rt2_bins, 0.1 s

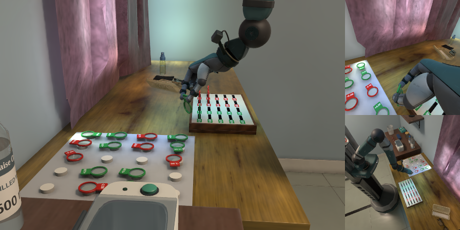R 535 128 117, 20 51 -84, 89 -45 -6, 8, tips 15 31 124, 15 63 125, 6 45 62. Base. Camera 85 833 354, 54 -77 -33, -82 -58 0

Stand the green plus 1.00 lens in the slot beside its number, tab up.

0 126 109 127 143 132 103 255 128 128 128 128 128 128 128 128 128 128 128 128
